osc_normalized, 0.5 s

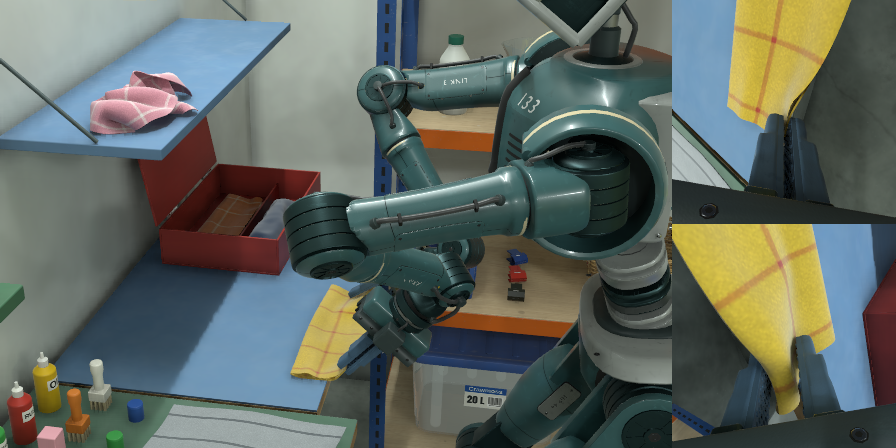R 370 -113 6, 80 -13 -59, 58 -9 81, 19. L 351 113 24, 67 1 -74, -74 0 -67, 3. Base. Camera 147 1266 799, 17 -89 -42, -98 -19 0

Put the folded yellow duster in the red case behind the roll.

[-0.011, 0.000, 0.014, 0.000, 0.000, 0.000, 0.75, 0.000, 0.000, 0.000, 0.000, 0.000, 0.000, 0.90, 0.000, 0.000, 0.000]
